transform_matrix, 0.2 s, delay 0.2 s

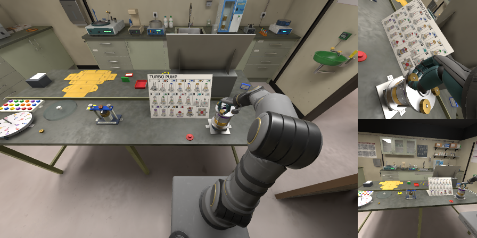R 489 -89 198, 3 2 -100, 87 48 4, 19, tips 13 23 104, 19 55 104, 5 55 104. Base. Head 0 50. Camera 16 158 688, 64 0 -77, 0 -100 0
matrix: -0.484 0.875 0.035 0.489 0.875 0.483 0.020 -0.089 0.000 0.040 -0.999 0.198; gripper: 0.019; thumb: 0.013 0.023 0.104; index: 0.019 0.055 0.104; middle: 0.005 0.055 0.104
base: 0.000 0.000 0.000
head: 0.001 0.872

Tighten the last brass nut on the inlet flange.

matrix: 0.196 0.980 0.044 0.488 0.981 -0.196 -0.007 -0.089 0.001 0.045 -0.999 0.197; gripper: 0.005; thumb: 0.013 0.039 0.100; index: 0.019 0.049 0.103; middle: 0.004 0.048 0.102
